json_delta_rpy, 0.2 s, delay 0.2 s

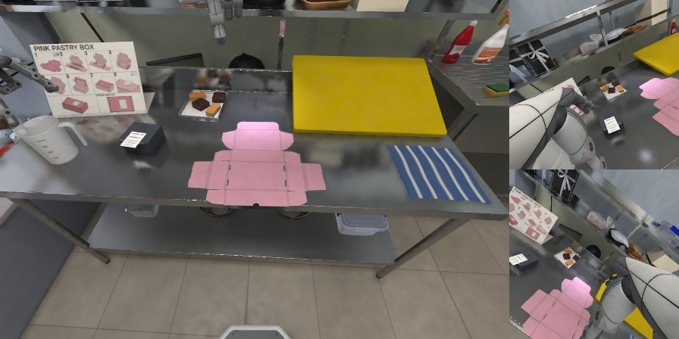R 558 62 1359, 0 0 -100, 100 0 0, 104, tips 9 -10 133, 25 112 135, 7 113 135, -11 113 131. L 590 521 1187, 7 -26 -96, -99 11 -10, 104, tips 9 10 133, 26 -112 135, 7 -113 135, -11 -43 71. Base. Head 0 49. Camera 133 4 1476, 66 0 -75, 0 -100 0

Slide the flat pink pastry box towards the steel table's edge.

{"left": {"position": {"x": 51.4, "y": -82.9, "z": -65.9}, "rotation": {"roll": 1.6, "pitch": -2.6, "yaw": -7.4}}}
